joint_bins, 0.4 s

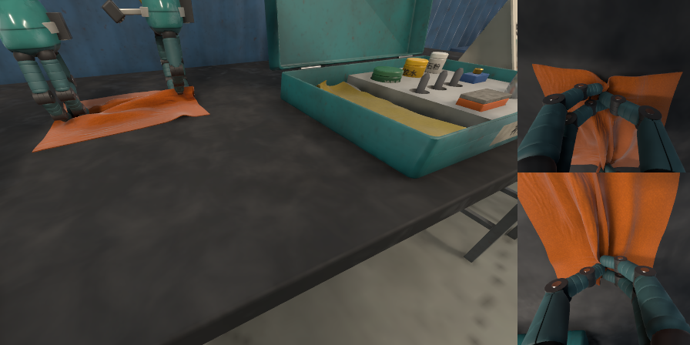R joints 96 28 -55 51 71 -94 43, 637 -87 30, 1 1 -100, 100 -5 1, 0, tips 0 -7 141, 12 3 144, -12 4 145. L joints 117 32 -111 56 -61 67 40, 623 86 14, 0 -1 -100, 100 0 0, 0, tips 0 2 138, 12 -9 142, -12 3 141. Torso joints 425. Base. Head -26 37. Camera 179 -38 152, 72 -35 -60, -43 -90 0

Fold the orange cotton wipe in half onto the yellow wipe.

128 128 128 128 128 128 128 0 128 128 128 128 128 128 128 128 128 128 127 128 126 128 129 127 0 128 126 127 128 130 127 128 130 128 128 128 128 128 128 128
